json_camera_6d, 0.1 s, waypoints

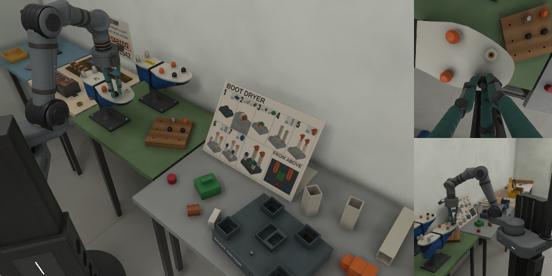R -383 -190 1405, 4 76 64, 96 -21 19, 22. Base. Camera 992, -4 -76 -65
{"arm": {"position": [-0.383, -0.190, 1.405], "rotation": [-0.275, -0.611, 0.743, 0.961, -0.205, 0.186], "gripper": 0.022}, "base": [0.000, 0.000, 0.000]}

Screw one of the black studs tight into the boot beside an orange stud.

{"arm": {"position": [-0.383, -0.191, 1.405], "rotation": [0.453, -0.587, 0.671, 0.890, 0.263, -0.372], "gripper": 0.018}, "base": [0.000, 0.000, 0.000]}
